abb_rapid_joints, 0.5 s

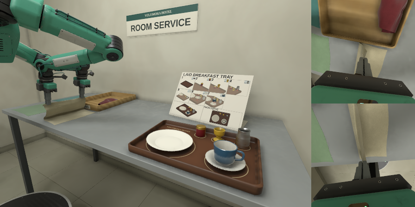R joints 71 23 -117 133 -132 70 -60, 269 -26 110, 0 18 -98, 0 -98 -18, 2. L joints 61 10 -88 94 -120 99 84, 478 -31 108, -1 18 -98, 0 -98 -18, 2. Torso joints 787. Base. Camera -182 -993 335, 83 49 -25, 51 -86 0
T_ROB_R: MoveAbsJ [71.0,22.9,-116.6,133.3,-132.1,70.4,-60.3], vmax, fine, tool0;
T_ROB_R: g_MoveTo 1.7;
T_ROB_L: MoveAbsJ [60.6,9.6,-88.0,93.6,-120.2,99.0,83.9], vmax, fine, tool0;
T_ROB_L: g_MoveTo 1.7;
Set_torso [787.4];
Set_base [0.0,0.0,0.0];

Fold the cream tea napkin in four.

T_ROB_R: MoveAbsJ [67.9,35.4,-120.0,135.6,-143.2,57.6,-65.5], vmax, fine, tool0;
T_ROB_R: g_MoveTo 0.0;
T_ROB_L: MoveAbsJ [63.8,-0.5,-95.2,82.1,-117.0,102.5,85.8], vmax, fine, tool0;
T_ROB_L: g_MoveTo 0.0;
Set_torso [788.4];
Set_base [0.1,-0.1,0.0];
